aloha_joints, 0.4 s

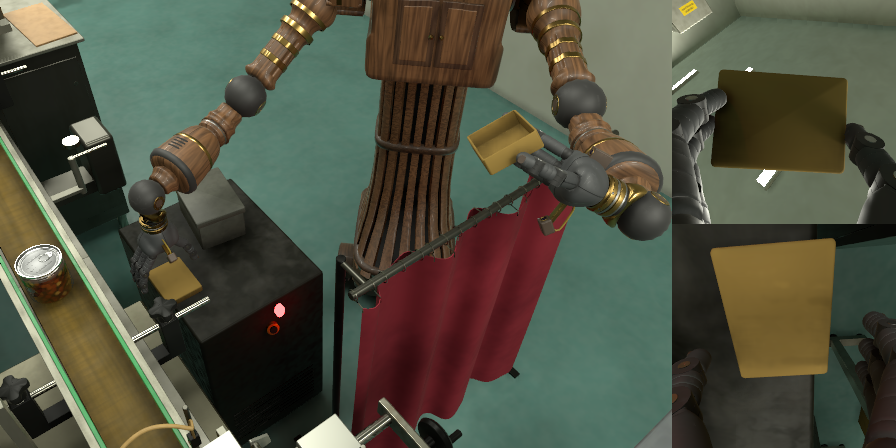R joints 36 33 41 27 -82 20, 569 -586 40, 0 0 -100, 71 -70 0, 125, tips 0 -72 145, 23 71 147, 0 70 147, -23 71 147. L joints 73 6 28 -62 93 -9, 749 99 627, -4 -91 42, 93 12 35, 105, tips 0 59 146, 23 -54 148, 0 -63 147, -23 -87 142. Torso joints 659. Camera 1470 -81 1171, -70 -7 -71, -12 99 2
[1.269, 0.109, 0.493, -1.085, 1.620, -0.162, 0.83, 0.000, 0.059, 0.146, 0.023, -0.054, 0.148, 0.000, -0.063, 0.147, -0.023, -0.087, 0.142, 0.624, 0.581, 0.711, 0.470, -1.437, 0.348, 0.99, 0.000, -0.072, 0.145, 0.023, 0.071, 0.147, 0.000, 0.070, 0.147, -0.023, 0.071, 0.147, 0.659]

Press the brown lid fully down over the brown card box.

[1.268, 0.109, 0.495, -1.085, 1.619, -0.161, 0.72, 0.000, 0.047, 0.147, 0.023, -0.051, 0.149, 0.000, -0.048, 0.149, -0.023, -0.089, 0.140, 0.629, 0.572, 0.680, 0.458, -1.406, 0.341, 0.81, 0.000, -0.060, 0.145, 0.023, 0.059, 0.147, 0.000, 0.059, 0.147, -0.023, 0.060, 0.147, 0.659]
